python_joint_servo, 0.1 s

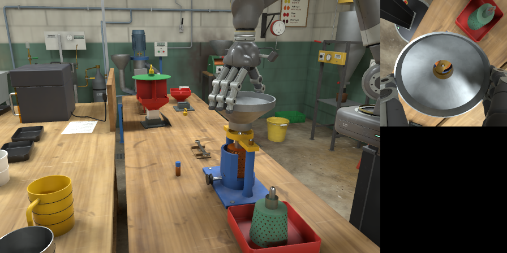R joints 63 16 55 109 -35 74 -48, 514 -116 284, 0 0 -100, 90 43 0, 152, tips 0 -110 163, 30 102 170, 0 106 168, -30 101 171. Torso joints 813. Camera 982 648 486, -35 -89 -30, -93 37 0
arm.servo_j([1.097, 0.272, 0.968, 1.899, -0.608, 1.295, -0.838])
arm.gripper.move(0.152)
arm.move_thumb(0.000, -0.110, 0.163)
arm.move_index(0.030, 0.102, 0.170)
arm.move_middle(0.000, 0.106, 0.168)
arm.move_ring(-0.030, 0.101, 0.171)
torso.move(0.813)

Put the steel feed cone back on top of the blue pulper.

arm.servo_j([1.093, 0.276, 0.965, 1.908, -0.608, 1.281, -0.829])
arm.move_thumb(0.000, -0.096, 0.172)
arm.move_index(0.030, 0.096, 0.173)
arm.move_middle(0.000, 0.097, 0.172)
arm.move_ring(-0.030, 0.090, 0.176)
